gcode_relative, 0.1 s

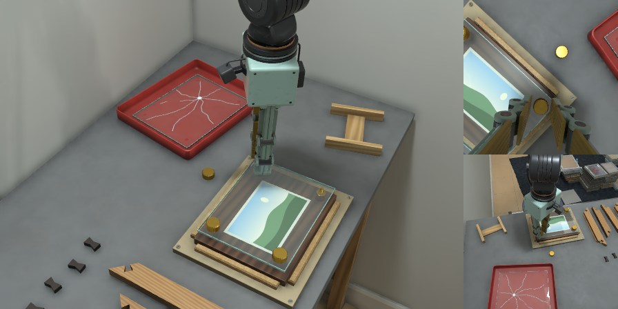R 784 -221 77, 0 0 -100, 57 -82 0, 34. Camera 456 507 808, 35 -65 -68, -87 -49 2

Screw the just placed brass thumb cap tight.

G91 G1 X0.0 Y0.0 Z0.0 A0.0 B0.0 C9.1 S33.7
